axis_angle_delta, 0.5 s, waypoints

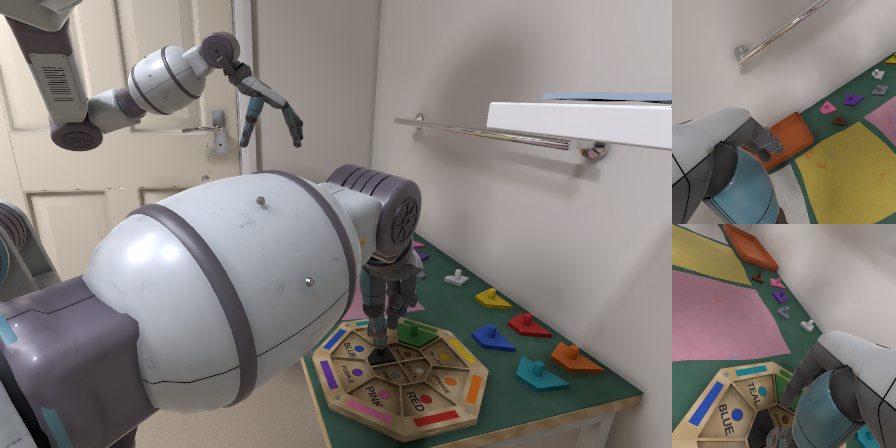R 526 -186 804, 4 2 -100, 74 67 4, 15, tips 21 33 153, 23 83 155, 8 55 93. L 435 415 1015, 0 0 -100, -100 0 0, 119, tips 21 14 152, 30 -130 154, 6 -130 154. Base. Camera 301 -633 1128, 28 91 -31, 96 -29 3

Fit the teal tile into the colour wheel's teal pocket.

right position: 9.0 -4.3 0.9; rotation: 0.02 -0.01 -1.00 32.8; gripper: 1.6; thumb: 0.0 -0.1 0.0; index: 0.0 0.0 0.0; middle: 0.0 0.0 0.0
left position: 0.0 0.0 0.0
base: 0.0 0.0 0.0
